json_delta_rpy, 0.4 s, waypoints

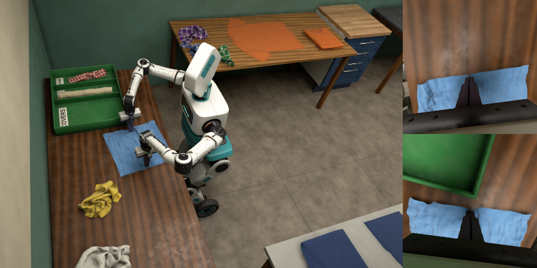R 457 -153 13, 0 0 -100, -99 -11 0, 1. L 423 144 13, 0 0 -100, 99 12 0, 2. Base. Camera 686 1254 1606, -31 -59 -74, -93 34 12

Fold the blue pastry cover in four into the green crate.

{"right": {"position": {"x": 4.1, "y": 0.6, "z": 17.0}, "rotation": {"roll": 0.1, "pitch": -0.7, "yaw": 0.5}, "grip": 0.00}, "left": {"position": {"x": 1.8, "y": 1.0, "z": 18.0}, "rotation": {"roll": 0.1, "pitch": -0.7, "yaw": 0.0}, "grip": 0.00}}
